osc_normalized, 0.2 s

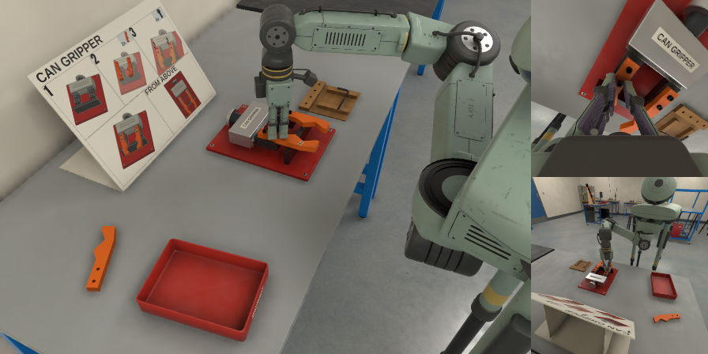R 656 -117 82, 0 0 -100, 73 -69 0, 14. Base. Camera 185 507 712, 44 -55 -71, -79 -62 -2

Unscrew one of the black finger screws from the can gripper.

[-0.009, 0.014, 0.000, 0.010, -0.007, -0.713, 0.77, 0.000, 0.000, 0.000]
